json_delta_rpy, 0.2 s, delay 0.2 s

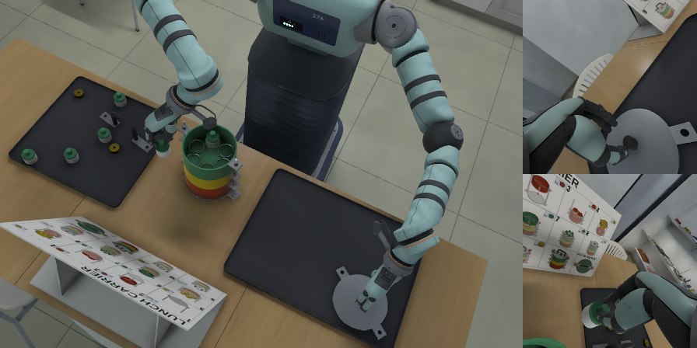R 641 -153 220, 0 0 -100, 66 -76 0, 2, tips 13 31 104, 13 52 105, 5 38 53. L 716 406 63, 0 0 -100, -98 17 0, 30, tips 13 -18 104, 20 -61 105, 5 -61 105. Base. Camera 1118 222 1125, -48 -13 -87, -40 91 8

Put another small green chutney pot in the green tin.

{"right": {"position": {"x": -9.6, "y": 30.2, "z": 4.4}, "rotation": {"roll": 0.1, "pitch": 0.1, "yaw": -3.8}, "grip": 0.00}}
